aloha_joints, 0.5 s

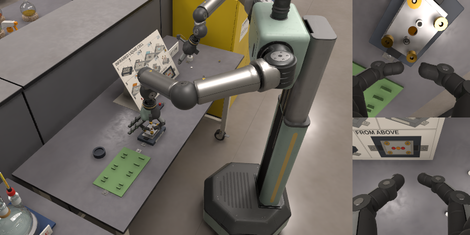R joints 101 75 -120 132 -65 -36 -108, 452 -376 142, 42 -16 -89, -36 -93 0, 17, tips 0 -18 145, 23 103 129, 0 16 146, -23 102 130. L joints 83 24 -102 81 -74 -4 156, 562 132 72, 0 0 -100, -99 -16 0, 17, tips 0 18 129, 23 -103 129, 0 -17 131, -23 -103 129. Torso joints 792. Base. Camera 368 1210 1146, 5 -74 -67, -100 -7 0
[1.450, 0.422, -1.778, 1.422, -1.299, -0.070, 2.730, 0.14, 0.000, 0.018, 0.129, 0.023, -0.103, 0.129, 0.000, -0.017, 0.131, -0.023, -0.103, 0.129, 1.754, 1.314, -2.091, 2.299, -1.131, -0.637, -1.891, 0.13, 0.000, -0.018, 0.145, 0.023, 0.103, 0.129, 0.000, 0.016, 0.146, -0.023, 0.102, 0.130, 0.792, 0.000, 0.000, 0.000]

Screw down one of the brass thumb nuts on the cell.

[1.441, 0.424, -1.774, 1.420, -1.295, -0.073, 2.749, 0.14, 0.000, 0.018, 0.129, 0.023, -0.103, 0.129, 0.000, -0.017, 0.131, -0.023, -0.102, 0.128, 1.753, 1.308, -2.091, 2.298, -1.133, -0.637, -1.885, 0.14, 0.000, -0.019, 0.145, 0.023, 0.103, 0.129, 0.000, 0.016, 0.146, -0.023, 0.102, 0.130, 0.792, 0.000, 0.000, 0.000]
